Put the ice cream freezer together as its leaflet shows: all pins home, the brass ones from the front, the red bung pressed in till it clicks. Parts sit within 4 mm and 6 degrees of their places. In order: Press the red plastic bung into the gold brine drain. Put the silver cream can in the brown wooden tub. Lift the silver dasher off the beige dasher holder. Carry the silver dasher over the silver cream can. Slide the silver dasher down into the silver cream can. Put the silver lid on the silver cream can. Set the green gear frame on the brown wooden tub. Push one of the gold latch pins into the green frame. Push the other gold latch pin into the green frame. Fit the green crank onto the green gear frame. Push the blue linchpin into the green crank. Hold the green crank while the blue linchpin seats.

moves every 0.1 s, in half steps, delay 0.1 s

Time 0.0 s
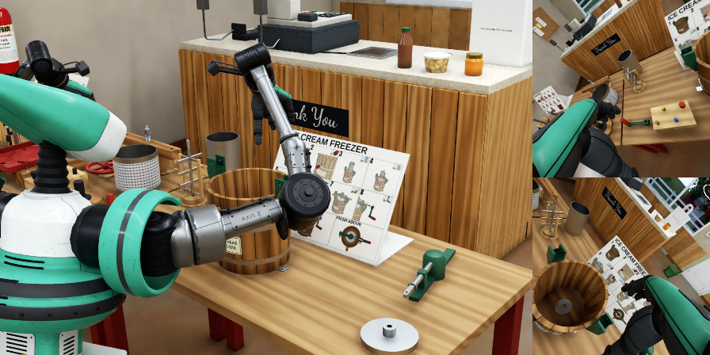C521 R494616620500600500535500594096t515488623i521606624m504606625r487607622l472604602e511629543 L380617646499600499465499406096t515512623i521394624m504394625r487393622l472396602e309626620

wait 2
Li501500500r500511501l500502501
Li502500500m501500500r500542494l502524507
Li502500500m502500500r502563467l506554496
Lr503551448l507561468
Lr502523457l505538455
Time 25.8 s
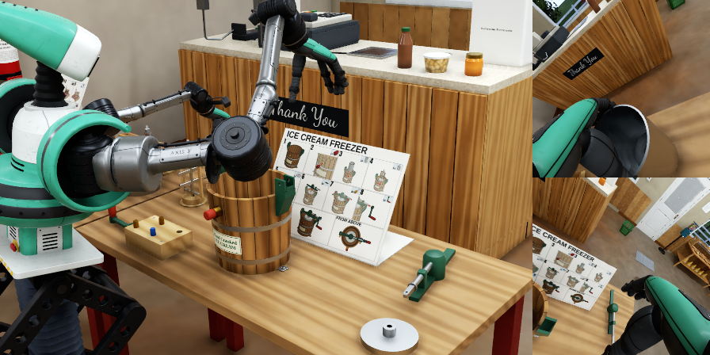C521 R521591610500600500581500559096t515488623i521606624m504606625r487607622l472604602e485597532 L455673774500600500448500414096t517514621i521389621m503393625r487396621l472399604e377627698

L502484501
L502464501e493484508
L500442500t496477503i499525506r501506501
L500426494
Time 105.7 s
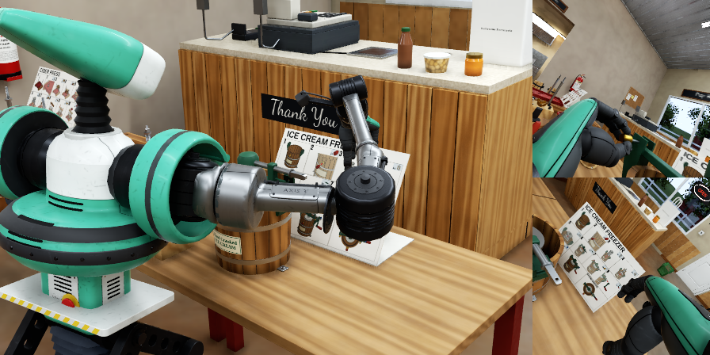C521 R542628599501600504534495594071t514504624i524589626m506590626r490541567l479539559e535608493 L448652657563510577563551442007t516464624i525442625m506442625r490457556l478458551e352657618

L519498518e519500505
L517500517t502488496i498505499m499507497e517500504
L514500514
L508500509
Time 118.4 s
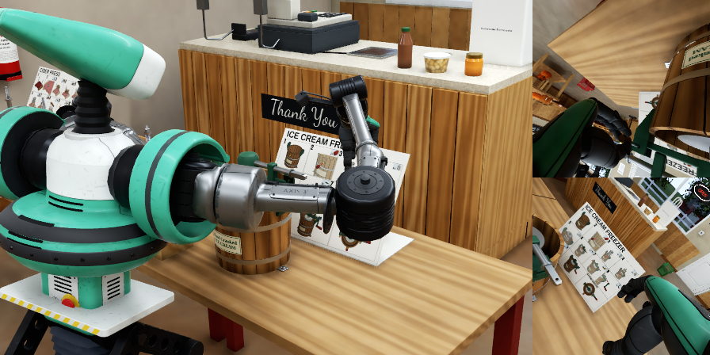C521 R542628599501600504534495594071t514504624i524589626m506590626r490541567l479539559e535609493 L489651609567505574450429550006t515465624i524445626m506442625r490457555l478458551e386609639

L505498504
L502498501
hold
hold
L505500507
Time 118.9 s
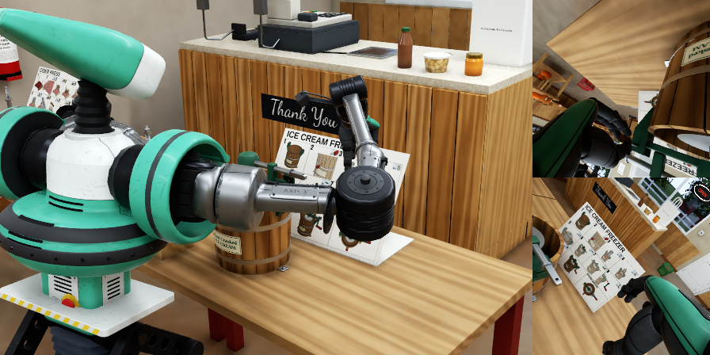C521 R542628599501600504534495594071t514504624i524589626m506590626r490541567l479539559e535609493 L490651610567505574450429550006t515465624i524445626m506442625r490457555l478458551e386609639

L513500513e503492500
L517498517
L517498517
L517498520
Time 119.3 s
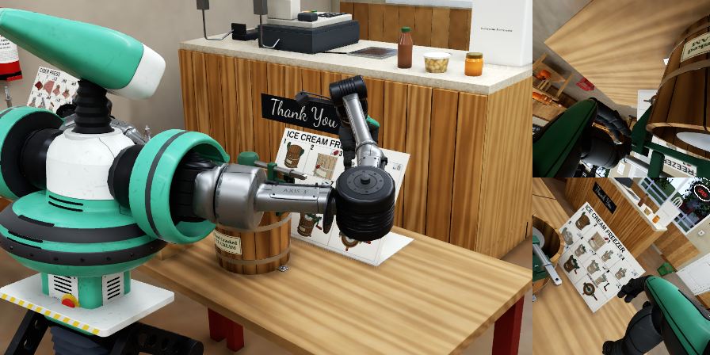C521 R542628599501600505534495594071t514504624i524589626m506590626r490541567l479539559e535608493 L493651613567505574450429550006t515465624i524445626m506442625r490457555l478458551e387608639

L517498520
L517500520
L516500516
L509498508
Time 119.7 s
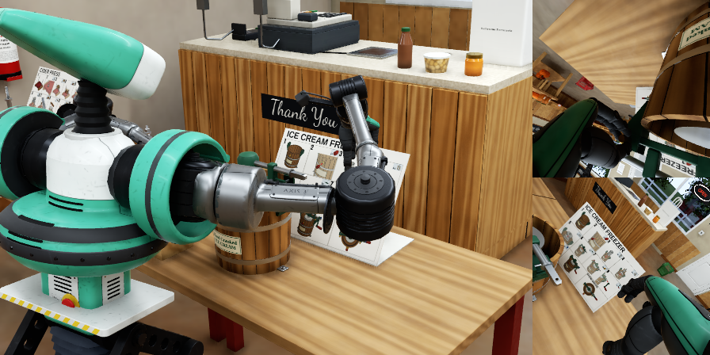C521 R542628599501600504534495594071t514504624i524589626m506590626r490541567l479539559e535609493 L497651617567505574450429550006t515465624i524445626m506442625r490457555l478458551e388607638

L503498503
Lt500489497i498506498
hold
Lt500492497i499505498m500504498
Lt500497499i500502499m500502499
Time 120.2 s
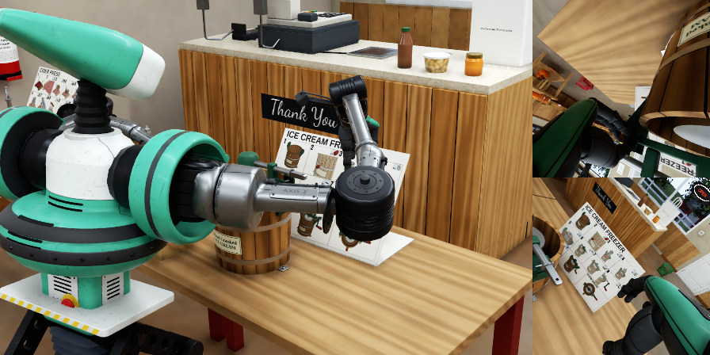C521 R542628599501600505534495594071t514504624i524589626m506590626r490541567l479539559e535609493 L497651617567505574450429550006t515465624i524445626m506442625r490457555l478458551e388607638

Lt500501500i500499500m500499500
Lt500501500i500498500m500499500
Lt500502500i500498500m500498500
Lt500502500i500498500m500497500
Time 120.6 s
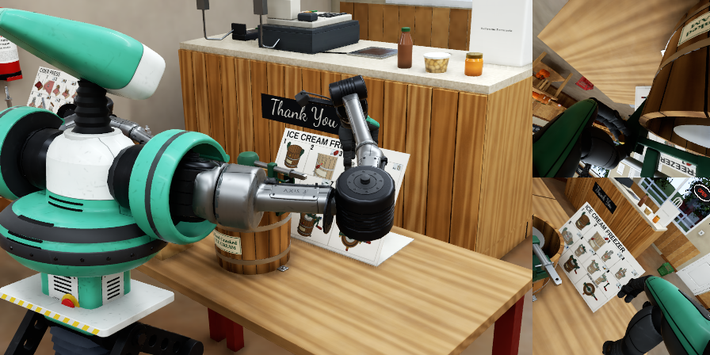C521 R542628599501600505534495594071t514504624i524589626m506590626r490541567l479539559e535609493 L497651618567505574450429550010t515467624i524443626m506440625r490457555l478458551e388607638

Lt500505500i500493500m500494500r500501501l500501501
Lt500507500i499489500m500492500r500501502l500500503
Lm500495500r500502506l500501504
Lt500503500i500495500r500501504l501502506
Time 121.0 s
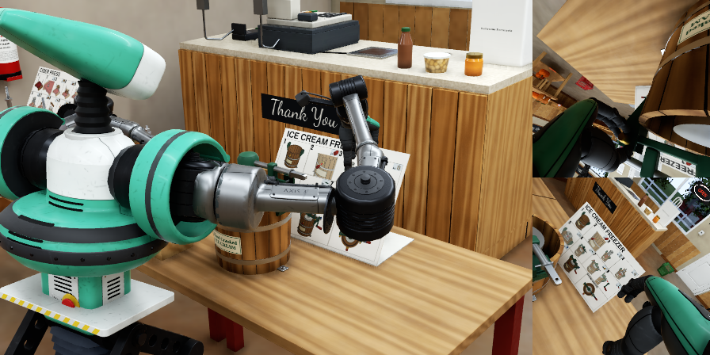C521 R542628599501600504534495594071t514504624i524589626m506590626r490541567l479539559e535609493 L497651618567505574450429550025t515473624i524433625m506433625r490458558l478458554e388607638

Li500499500r500502506
Lr500501505l500500502
Ll500500502
hold
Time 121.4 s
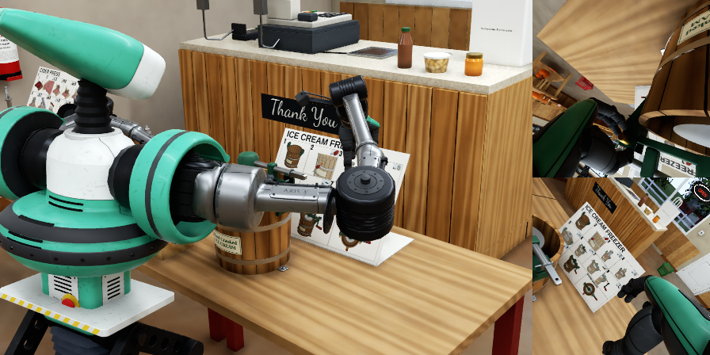C521 R542628599501600504534495594071t514504624i524589626m506590626r490541567l479539559e535609493 L497651618567505574450429550027t515474624i524432625m506433625r490460564l478460558e388607638

Lr500500501l501501502
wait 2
L487500487
L475500474
L472500471
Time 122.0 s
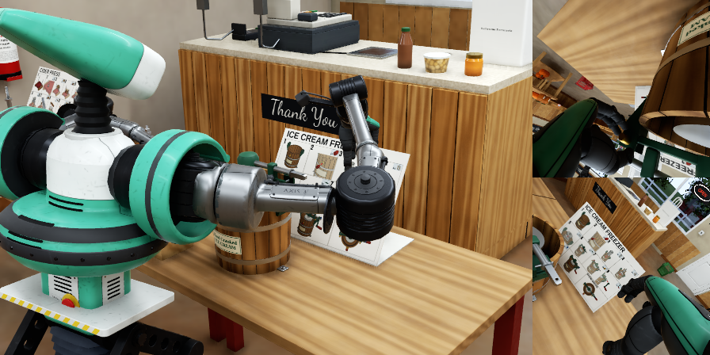C521 R542628599501600504534495594071t514504624i524589626m506590626r490541567l479539559e535609493 L495651615567505574450429550027t515474624i524432625m506433625r490460566l479461560e387608639

L474500475
L484500484
hold
hold
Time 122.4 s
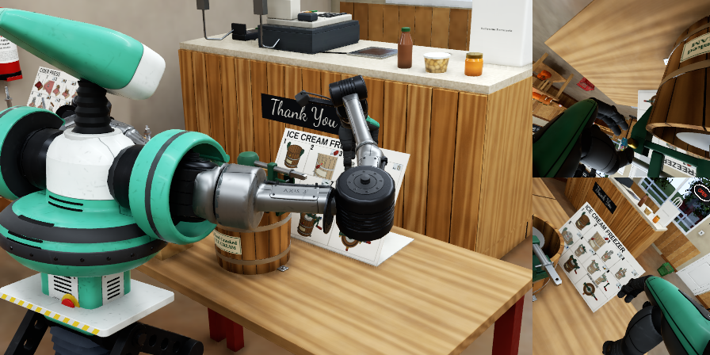C521 R542628599501600504534495594071t514504624i524589626m506590626r490541567l479539559e535609493 L491651612567505574450429550027t515474624i524432625m506433625r490460566l479461560e387608639

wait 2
Lt500504501i500495501m500503498
Lt500515502i498482502m499516486
Lt500528501i497470501m499524467
Lt500531498i493472498m500519457
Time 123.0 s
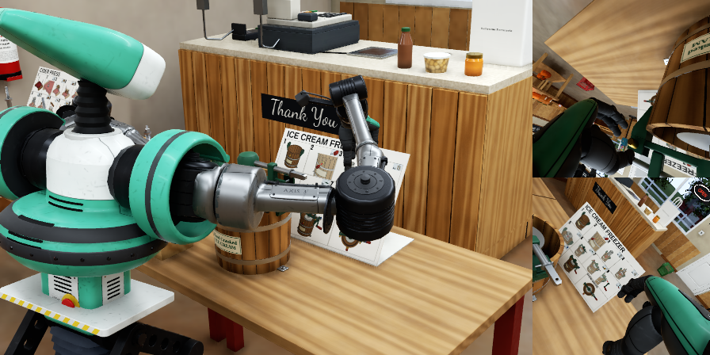C521 R542628599501600504534495594071t514504624i524589626m506590626r490541567l479539559e535609493 L491651612567505574450429550042t515489627i522413628m505449609r490460566l479461560e387608639

Lt500524497i494481496m501506469
Li495492497m501501486
Lm501500495
Lm500500496
